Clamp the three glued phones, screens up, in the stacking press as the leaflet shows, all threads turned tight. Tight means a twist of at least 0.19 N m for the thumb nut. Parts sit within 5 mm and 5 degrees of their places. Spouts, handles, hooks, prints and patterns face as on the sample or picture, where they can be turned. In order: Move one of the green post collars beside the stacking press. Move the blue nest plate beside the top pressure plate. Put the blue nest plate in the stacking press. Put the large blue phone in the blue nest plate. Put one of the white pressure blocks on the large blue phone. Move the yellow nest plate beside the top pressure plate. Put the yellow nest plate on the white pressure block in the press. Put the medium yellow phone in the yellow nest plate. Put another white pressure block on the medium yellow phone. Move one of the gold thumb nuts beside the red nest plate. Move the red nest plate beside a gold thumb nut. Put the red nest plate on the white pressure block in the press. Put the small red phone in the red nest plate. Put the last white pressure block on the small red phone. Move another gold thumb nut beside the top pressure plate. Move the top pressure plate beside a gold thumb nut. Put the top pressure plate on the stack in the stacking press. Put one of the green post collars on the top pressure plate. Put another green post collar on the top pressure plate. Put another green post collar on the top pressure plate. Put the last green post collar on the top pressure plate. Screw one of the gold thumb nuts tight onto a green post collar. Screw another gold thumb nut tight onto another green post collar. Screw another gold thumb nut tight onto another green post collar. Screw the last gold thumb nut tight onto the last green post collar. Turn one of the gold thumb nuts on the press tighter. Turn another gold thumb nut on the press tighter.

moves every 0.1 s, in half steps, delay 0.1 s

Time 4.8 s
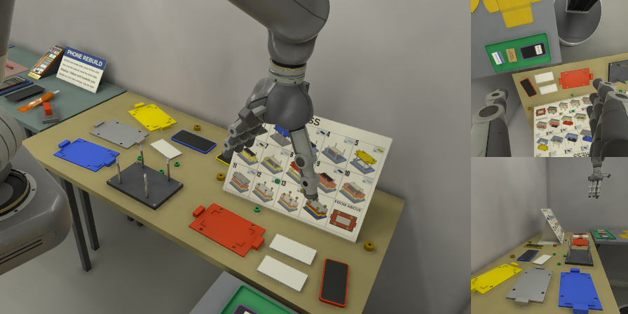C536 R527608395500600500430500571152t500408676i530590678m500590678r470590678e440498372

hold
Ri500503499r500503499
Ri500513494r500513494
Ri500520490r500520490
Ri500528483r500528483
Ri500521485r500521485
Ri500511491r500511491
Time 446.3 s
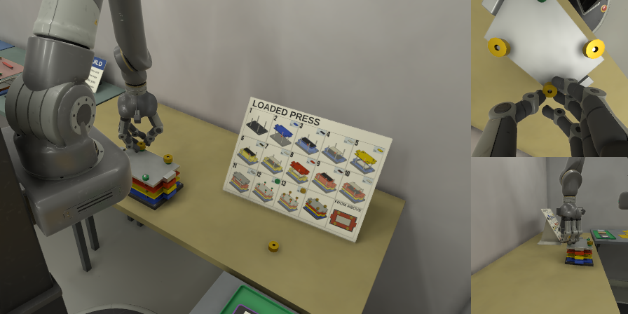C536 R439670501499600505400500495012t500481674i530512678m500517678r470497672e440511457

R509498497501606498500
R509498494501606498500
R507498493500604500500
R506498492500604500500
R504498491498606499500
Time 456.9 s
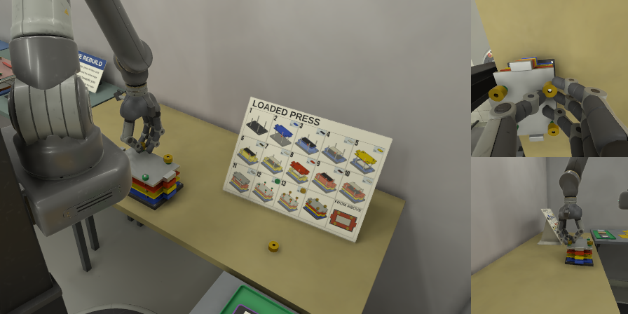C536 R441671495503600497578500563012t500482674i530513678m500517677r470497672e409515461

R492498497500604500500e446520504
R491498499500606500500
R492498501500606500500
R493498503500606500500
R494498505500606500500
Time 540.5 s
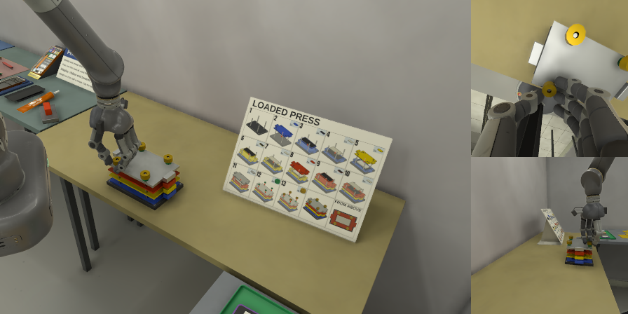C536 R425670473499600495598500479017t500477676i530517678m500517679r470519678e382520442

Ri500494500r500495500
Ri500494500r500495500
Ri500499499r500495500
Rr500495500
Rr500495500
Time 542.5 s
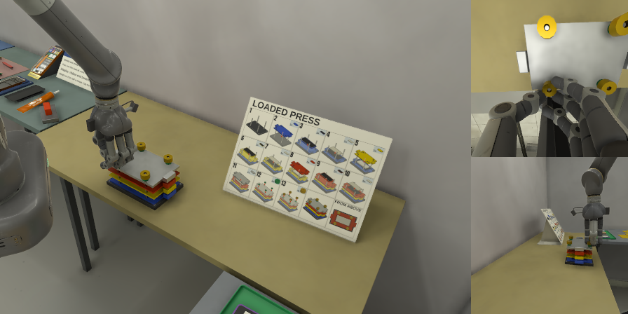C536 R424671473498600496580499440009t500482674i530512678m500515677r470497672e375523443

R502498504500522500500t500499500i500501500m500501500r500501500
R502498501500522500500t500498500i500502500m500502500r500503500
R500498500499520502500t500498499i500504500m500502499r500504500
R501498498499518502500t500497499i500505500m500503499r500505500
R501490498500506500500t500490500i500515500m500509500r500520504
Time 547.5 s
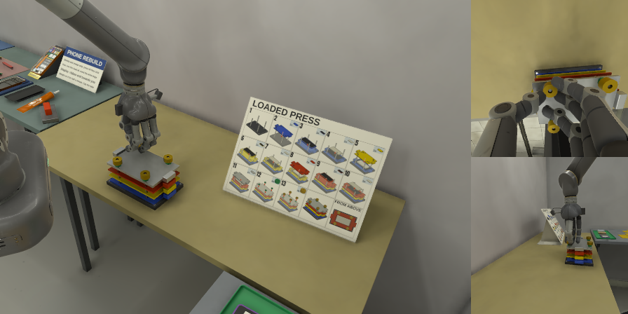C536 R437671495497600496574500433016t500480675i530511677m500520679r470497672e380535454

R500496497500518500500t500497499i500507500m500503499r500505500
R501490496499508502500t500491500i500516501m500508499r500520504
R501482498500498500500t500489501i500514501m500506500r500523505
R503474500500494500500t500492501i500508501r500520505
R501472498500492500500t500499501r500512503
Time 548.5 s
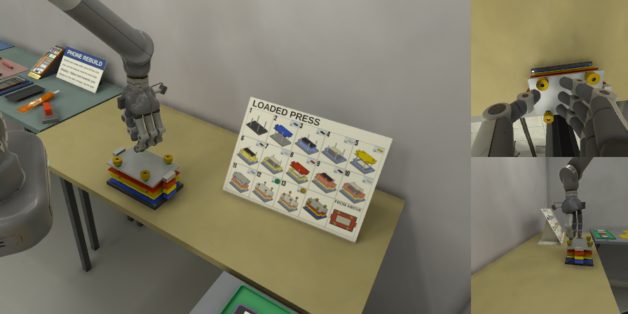C536 R441664492497600496575500434032t500471676i530527678m500527678r470526678e383530451

R561500462500484500500
R560500463500482500500e539496500
R554500467500484500500e534498500
R540502474500488500500
R526506484500490500500
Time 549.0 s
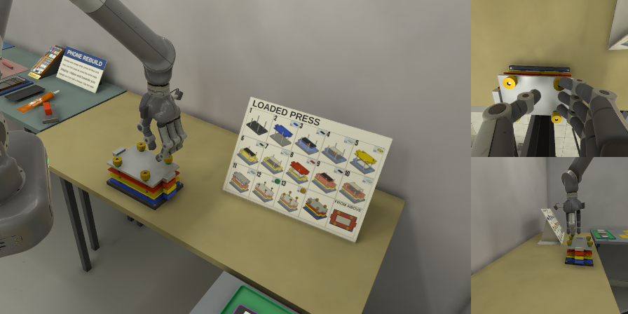C536 R458664482497600496585500448032t500471676i530527678m500527678r470527678e397528451

R514516490498490499500
R505526496498492499500t500504500i500496500m500496500r500496500
R500526500501492498500t500505500i500495500r500495500
R500522500501492498500i500495500m500496500r500495500
R500512500500496500500t500505500i500495500m500496500r500495500
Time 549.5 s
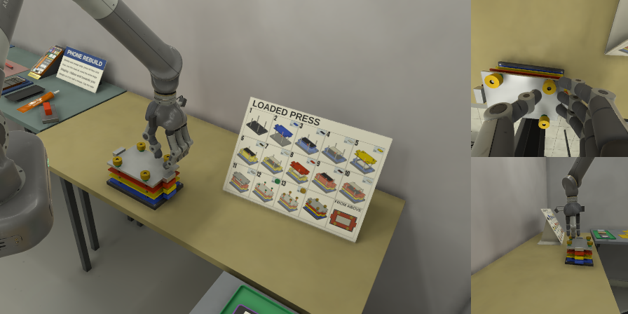C536 R461669480498600495590500456026t500474676i530523678m500523678r470523678e400530453

Rt500505500i500495500m500496500r500495500
Ri500495500m500496500r500495500
Rt500499500i500495500m500496500r500495500
Ri500495500m500496500r500495500
Ri500495500m500499500r500495500
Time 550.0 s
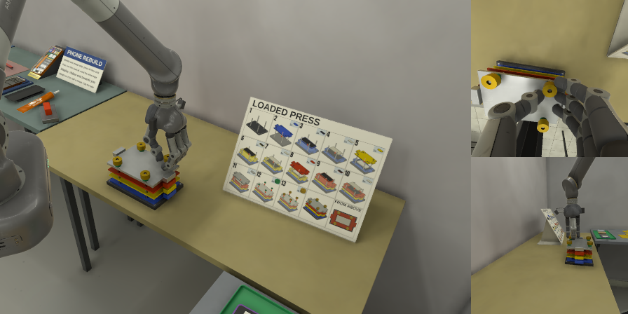C536 R461671480498600495590500456018t500477676i530516678m500519678r470516678e400531453

Ri500495500m500501500r500495500
Ri500499500r500495500
Rr500495500
Rt500505498i500496498m500497499r500498499
Rt500512496i500492497m500493498r500496498
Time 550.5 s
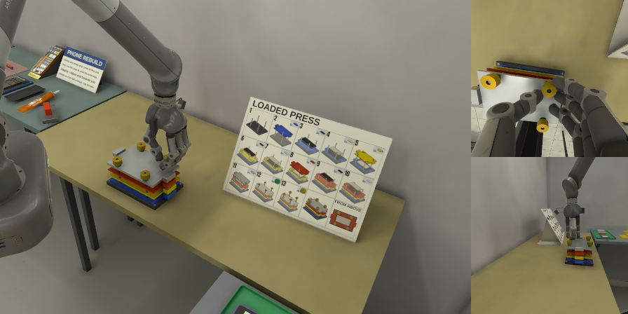C536 R461670480498600495590500456019t500476676i530514679m500519678r470509678e400531453

Rt500514495i500491496m500492497r500496497
Rt500515494i500489496m500492497r500495497
R501498498500502500500t500518492i500487495m500489496r500494497
R500498500500512500500
R498498499500524500500t500517493
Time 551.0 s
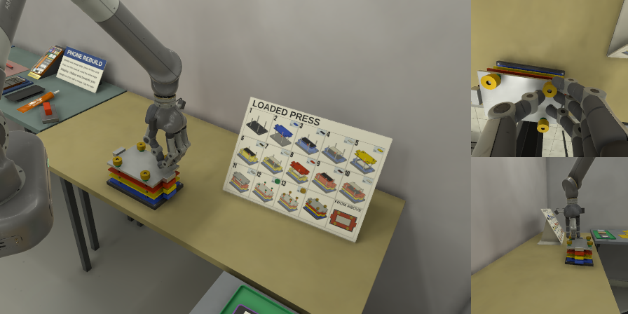C536 R461671480498600495589500455014t500480675i530512678m500517678r470502674e400531454

R497498500500540500500r500499500
R496498502500552500500
R496498502500546500500t500520492i500487495m500488496r500498500
R499498502502534501500t500522490i500486494m500486495r500497499
R500498500502518501500t500524489i500485494m500484494r500496498
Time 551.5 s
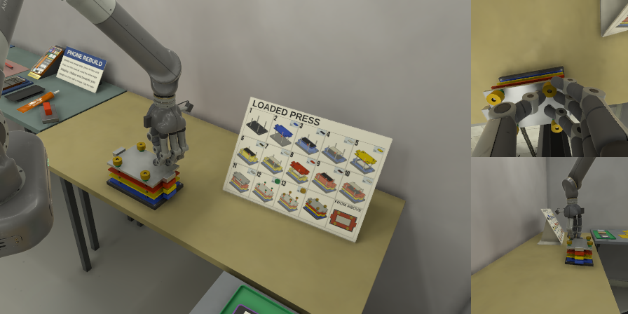C536 R460671481496600496567499426013t500481675i530511678m500518678r470500674e396534455

R501498498500508500500t500524488m500483493
hold
R501498498
Rt500518492i500488495m500487495
R501498498500510503500t500506498i500496499m500496499
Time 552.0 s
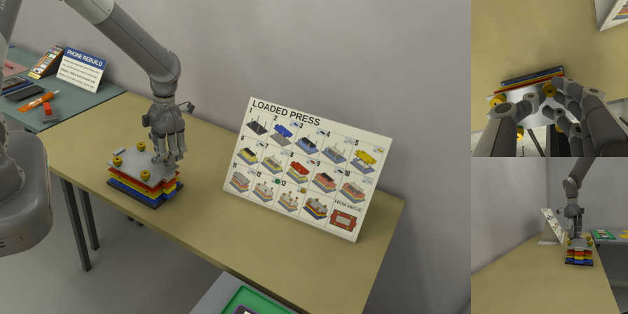C536 R460671481497600497564499423012t500482675i530511678m500517678r470497672e395534455

R500498500500516503500t500499500i500501500m500501500r500501500
R500498500500520500500t500498500i500502500m500502500r500503500
R500500500500522500500t500497500i500504500m500503500r500504501
R500500500500520500500t500497500i500504500m500504500r500505501
R499500502500516500500t500488500i500518500m500511500r500520503
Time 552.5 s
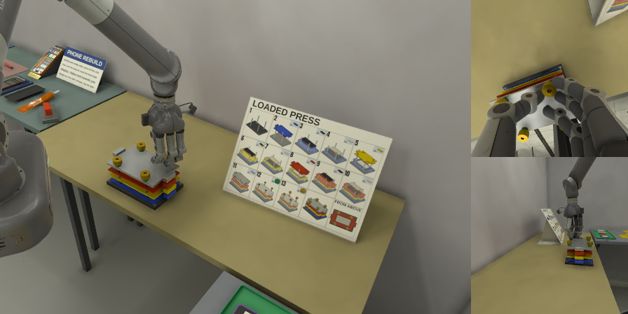C536 R460671481496600497552500415020t500477675i530514678m500520678r470500672e394535456

R499500502500510500500t500486500i500517500m500508500r500521504
R500498500t500489500i500512500r500523504
R500492500t500498500i500504500m500502500r500515503
R500484500t500503500
R498472499i500499500r500504501
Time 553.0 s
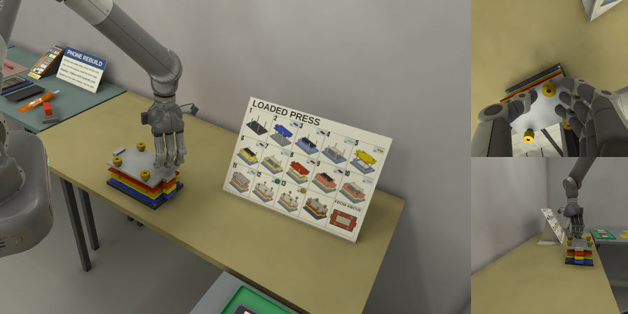C536 R460669481496600498547500412040t500465676i530530678m500529678r470526677e394534456

R498460499e488480486
R500446500r500501500e487474481
R500438500r500501500e487470476
R501440498
R500448500
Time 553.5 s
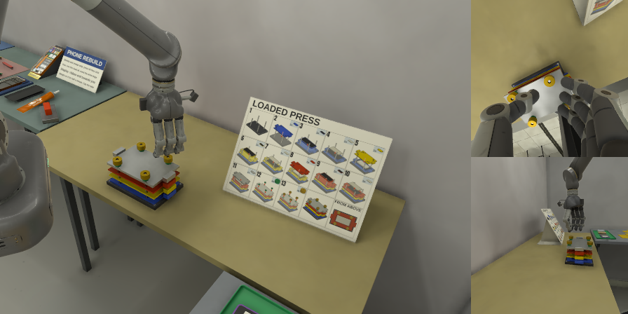C536 R459656481496600498547500412038t500468676i530529678m500529678r470529678e390526450

R500462500
R500474500
R499486502
R500494500
hold
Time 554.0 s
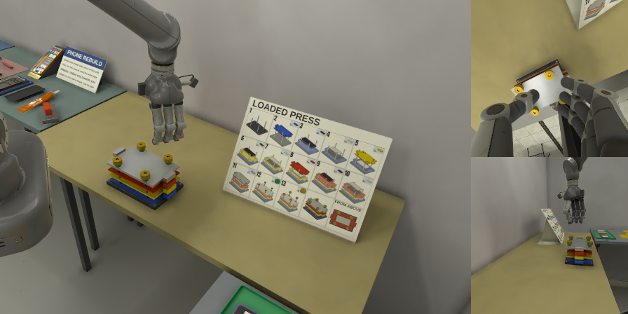C536 R459648481496600498547500412038t500468676i530529678m500529678r470529678e389523447

hold
hold
hold
hold
hold
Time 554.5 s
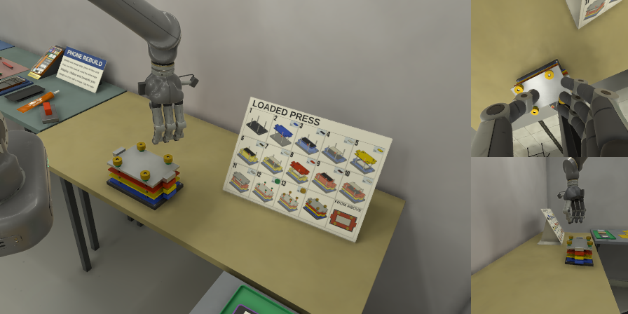C536 R459648481496600498547500412038t500468676i530529678m500529678r470529678e389523447

hold
hold
hold
hold
hold
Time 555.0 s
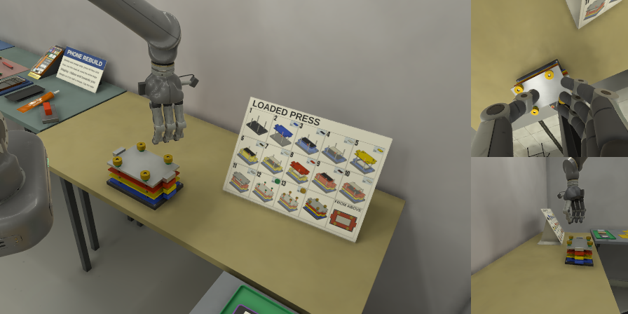C536 R459648481496600498547500412038t500468676i530529678m500529678r470529678e389523447

done
